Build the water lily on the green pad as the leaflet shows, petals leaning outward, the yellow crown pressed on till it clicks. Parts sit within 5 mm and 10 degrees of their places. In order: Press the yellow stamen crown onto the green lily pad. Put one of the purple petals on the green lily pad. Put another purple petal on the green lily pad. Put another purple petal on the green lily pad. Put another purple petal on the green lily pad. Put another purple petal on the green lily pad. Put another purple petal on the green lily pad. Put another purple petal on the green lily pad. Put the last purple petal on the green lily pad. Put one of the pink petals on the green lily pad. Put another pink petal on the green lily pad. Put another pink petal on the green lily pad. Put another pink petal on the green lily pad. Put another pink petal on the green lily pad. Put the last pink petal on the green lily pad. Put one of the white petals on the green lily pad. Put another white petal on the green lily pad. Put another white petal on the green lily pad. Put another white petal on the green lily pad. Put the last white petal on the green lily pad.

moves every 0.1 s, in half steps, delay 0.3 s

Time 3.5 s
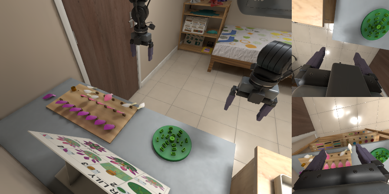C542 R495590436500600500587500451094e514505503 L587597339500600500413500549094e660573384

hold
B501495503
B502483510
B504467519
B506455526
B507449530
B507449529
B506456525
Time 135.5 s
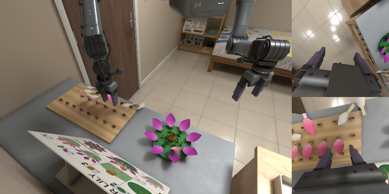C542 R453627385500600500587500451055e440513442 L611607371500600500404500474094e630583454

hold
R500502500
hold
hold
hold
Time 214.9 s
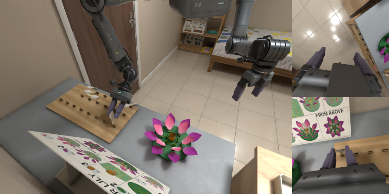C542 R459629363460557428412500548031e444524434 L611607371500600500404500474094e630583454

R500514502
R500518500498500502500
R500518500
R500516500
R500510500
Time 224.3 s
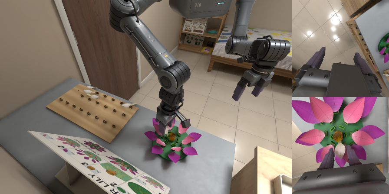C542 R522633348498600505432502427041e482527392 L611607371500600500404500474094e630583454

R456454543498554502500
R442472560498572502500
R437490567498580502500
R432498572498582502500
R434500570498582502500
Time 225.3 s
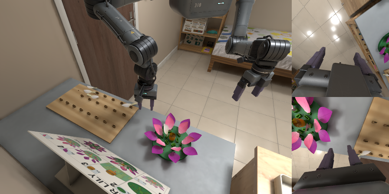C542 R498622372499600503402498519044e453521417 L611607371500600500404500474094e630583454

R434504570498582500500
R437522567498578500500
R444544560498570500500
R460558542500550500500
R478562521500528500500
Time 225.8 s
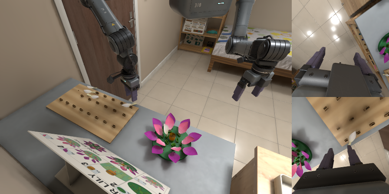C542 R479623391500600501445499584044e441514440 L611607371500600500404500474094e630583454

R492552508500512500500
R497540503
R498524500
R500512502
R500504500498500500500
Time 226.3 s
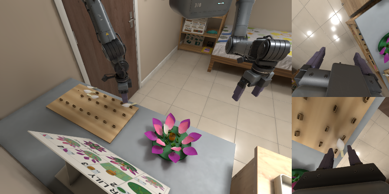C542 R470637401500600501483499599044e440514443 L611607371500600500404500474094e630583454

R500502498
R500502500
hold
hold
hold
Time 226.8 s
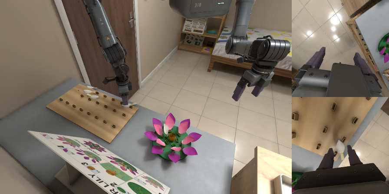C542 R470641401500600500483500599044e441515441 L611607371500600500404500474094e630583454

R502514500
R502526500
R502528500
R500524500
R500522500
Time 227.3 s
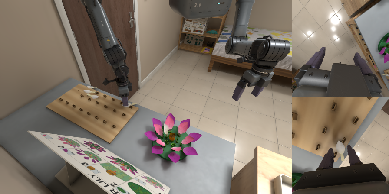C542 R470643401500600500483500599044e441516441 L611607371500600500404500474094e630583454

R500520500
R500512500
hold
hold
R500500500502500500497
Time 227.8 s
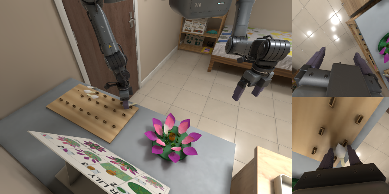C542 R470649401500600500483500599044e442519437 L611607371500600500404500474094e630583454

hold
hold
R500500500500500500496
hold
R500500500498500500497
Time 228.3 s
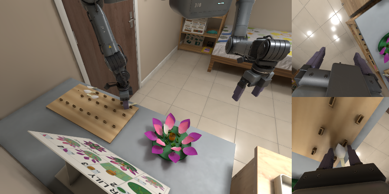C542 R470649401500600501483499599044e443520436 L611607371500600500404500474094e630583454

hold
R500500500500500500497
hold
R502500500500500500497
R500500500
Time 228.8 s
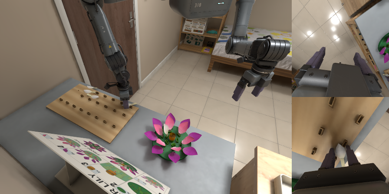C542 R470649401500600500483500599034e442519437 L611607371500600500404500474094e630583454

R500500500500500500497
hold
hold
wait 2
R500478500
R499456496498498500500
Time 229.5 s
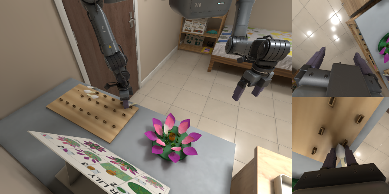C542 R470649401500600500483500599031e443519436 L611607371500600500404500474094e630583454

R488454474490486508500
R478464447479474517500
R472474422469462525500
R465478405464454533500
R463478400464452539500
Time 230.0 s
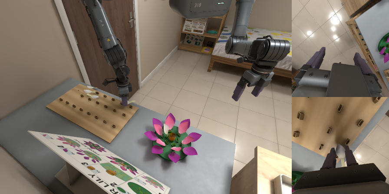C542 R468641397496600494476505597031e441516440 L611607371500600500404500474094e630583454

R461478396464452543500
R461478400466454549500
R464478403468458550500
R469478415474466547500
R474482430479474542500
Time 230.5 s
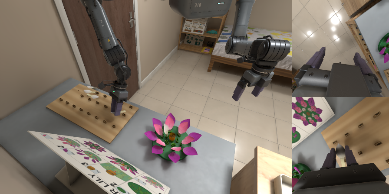C542 R459635370474586457434517573031e441516440 L611607371500600500404500474094e630583454

R481496451486482530500
R489508470492488518500
R495512487494494510500
R499510496
R500506500
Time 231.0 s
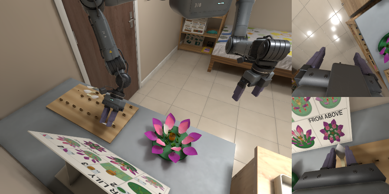C542 R452631351461564434414501551031e444523434 L611607371500600500404500474094e630583454

R500504500
hold
hold
hold
R500508500
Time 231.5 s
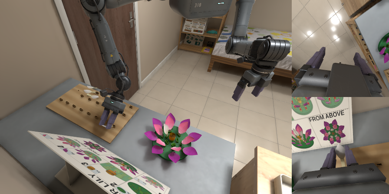C542 R452633350461561432413500550031e445525432 L611607371500600500404500474094e630583454

R500514500
R502516502
R500512502
R500508502
R503502503
R506496509
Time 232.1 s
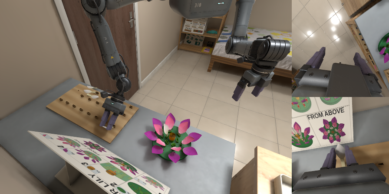C542 R452635350461562432413500550031e446527431 L611607371500600500404500474094e630583454

R507490511
R507488513
R507488513
R507492515
R509494514
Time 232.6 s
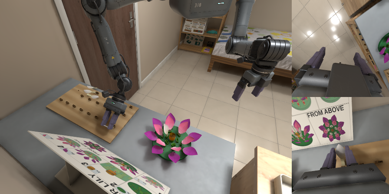C542 R453635352461562432413500550031e446527431 L611607371500600500404500474094e630583454

R509494514
R507496515
R508498517
R510498516
R510498516
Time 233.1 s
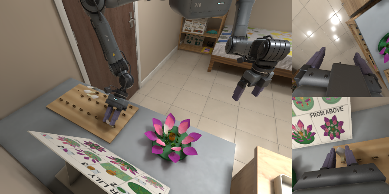C542 R455633356461562432413500550031e445525433 L611607371500600500404500474094e630583454

R507500515
hold
R502500502
R502494498
R499488496
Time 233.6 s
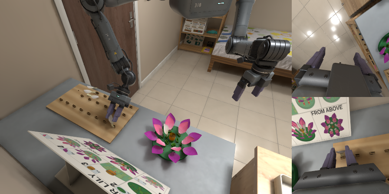C542 R457632360461562432413500550031e444524434 L611607371500600500404500474094e630583454

R498484498
R500484500
R503488505497500503500
R506494509495500503500
R507498511495500503500
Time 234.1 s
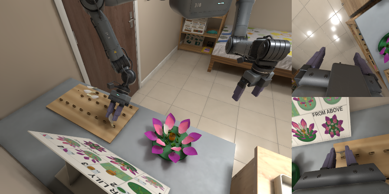C542 R458630360461562432413500550031e443523435 L611607371500600500404500474094e630583454

R504498507
R501500506
R501500504498500500500
hold
hold
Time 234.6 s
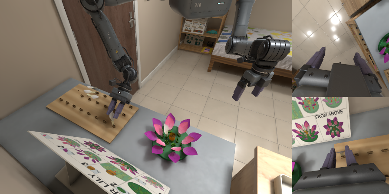C542 R459628362460558430413500550031e443524436 L611607371500600500404500474094e630583454

hold
R500504500497500503500
R502506502495500503500
R504508501495500503500e509512484
R500510502
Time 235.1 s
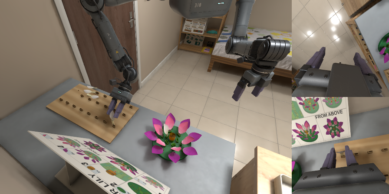C542 R459628363459558429413500550031e443524436 L611607371500600500404500474094e630583454

R500512498
R498516502
R500518500
R502516500
R500508500
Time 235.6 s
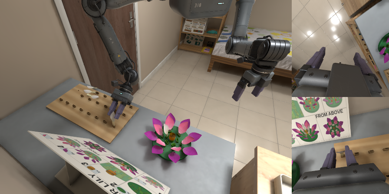C542 R459631363458554427413500550031e445527432 L611607371500600500404500474094e630583454

hold
hold
hold
R502500500500500500515
hold
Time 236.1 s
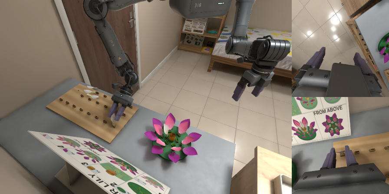C542 R459634363458554427413500550031e446529431 L611607371500600500404500474094e630583454

hold
hold
hold
hold
hold
hold
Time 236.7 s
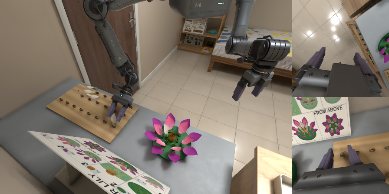C542 R459634363458554427413500550046e447529431 L611607371500600500404500474094e630583454

R500504500509500494500
R500506502520500487500
R500506502527500484500
R503508503534500480500
R503506505540500477500
R504504507547500473500
R502504510551500472500
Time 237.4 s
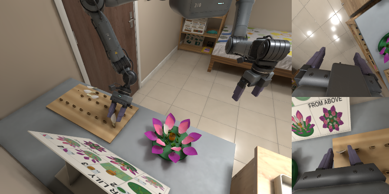C542 R460635363464569437413500550046e444524434 L611607371500600500404500474094e630583454

R500500508553500472500
R501498504549500473497
R502498502543500474496
R504498501534500480500
R504498499524500487500
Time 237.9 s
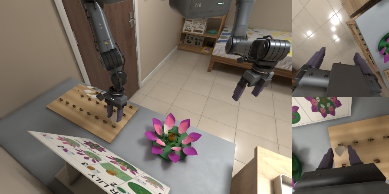C542 R460636365485595474413500549046e444519434 L611607371500600500404500474094e630583454

R502498500516500490500
R500500500509500494497
R500500500503500497500
R500500500502500500500
hold
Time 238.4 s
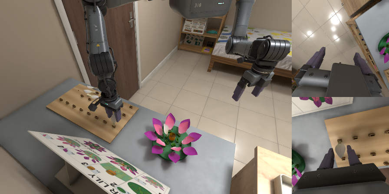C542 R461635365499600499413500550039e448522425 L611607371500600500404500474094e630583454

hold
hold
R500500500500500500497
R500500500500500500496
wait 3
R500500500500500500497
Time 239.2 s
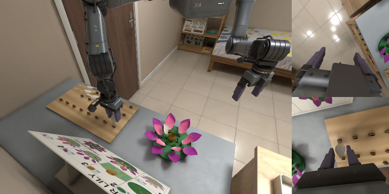C542 R461635365500600500413500550039e449523424 L611607371500600500404500474094e630583454

hold
R500500500500500500497
hold
hold
hold
hold
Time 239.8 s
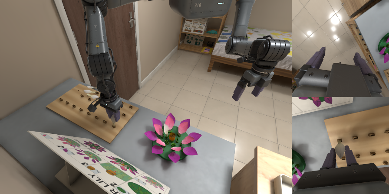C542 R461635365500600500413500550031e449523424 L611607371500600500404500474094e630583454

R500478500
R500452500
R502426500
R510408498
R535404492502498500500
R564414486
R594446479502496500500
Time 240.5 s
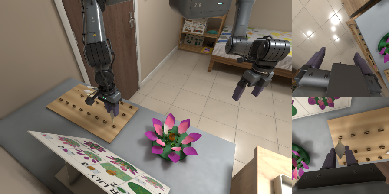C542 R461623365500600499413500550031e446519428 L611607371500600500404500474094e630583454

R611476475504496499500e531504444
R620492476e541510434
R619496474502496500500e545510435
R620502476e554504429
R619502474502496498500e561488425
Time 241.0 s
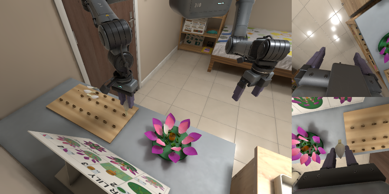C542 R483607360500600501412500547031e449517423 L611607371500600500404500474094e630583454

R619502474502496498500e569478425
R613506475e576476428
R606526479502498500500e580496435
R592550482502496500500e577518448
R561566489e555530469
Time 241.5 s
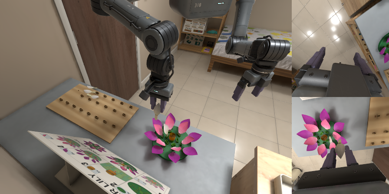C542 R516608354501600502410500544031e465516403 L611607371500600500404500474094e630583454

R531570493e535532484
R510560498
R502542500
R500524500
R498512500
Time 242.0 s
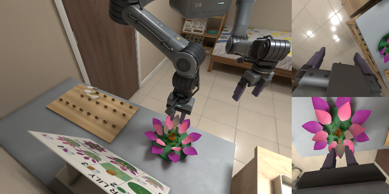C542 R534623350501600504410499543031e483520391 L611607371500600500404500474094e630583454

R498506500
hold
R500502500
hold
hold
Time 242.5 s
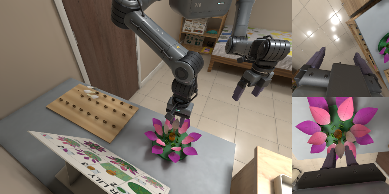C542 R534628350501600503410499543031e485523390 L611607371500600500404500474094e630583454

hold
R500504498497500497500
R498510498
R498516500
R502518500500500498500
R502518500
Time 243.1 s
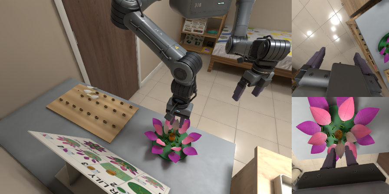C542 R534629350502600502410501543031e484524391 L611607371500600500404500474094e630583454

R498516500
R500510500
hold
hold
R500500500500500500506
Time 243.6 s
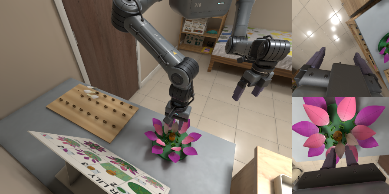C542 R534633350503600502410502543031e484526391 L611607371500600500404500474094e630583454

hold
hold
hold
hold
hold
R500486500
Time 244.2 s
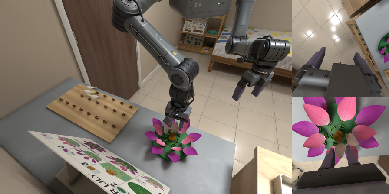C542 R534633350503600502410502543037e484526391 L611607371500600500404500474094e630583454

R500470498
R500458498
R498456500
R498462500
R498474500
R502486500
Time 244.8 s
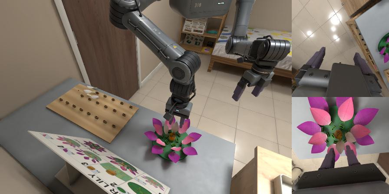C542 R534626350503600502410502543037e483524391 L611607371500600500404500474094e630583454

R500496500
hold
hold
B498498500
B491491500
B482482500
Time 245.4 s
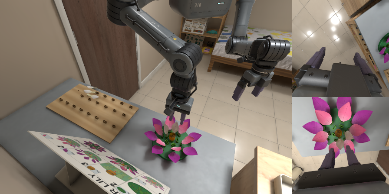C542 R533621350503600502410502543037e481521392 L611607371500600500404500474094e630583454

B473474500
B465466500
B460461501
B456458501
B455457500
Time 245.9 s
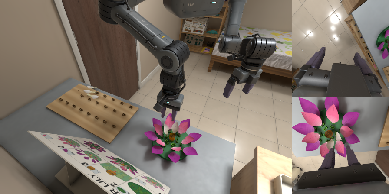C542 R523621356503600502410502543037e473521397 L600607377500600500404500474094e621583459

B457457500
B460461500
B465466500
B472473501
B480481501
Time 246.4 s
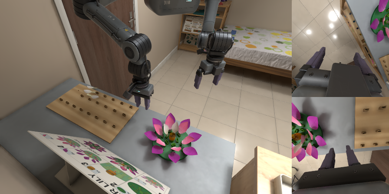C542 R494622373503600502410502543037e444521413 L571607394500600500404500473094e593583476

B490490500
hold
hold
hold
hold
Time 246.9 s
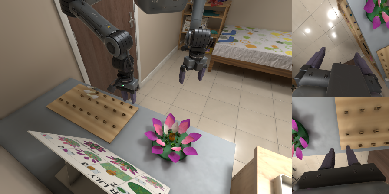C542 R480622382503600502410502543037e428521423 L557607403500600500404500473094e576583485

hold
hold
hold
R482504512500510500503
R459508528500520500500
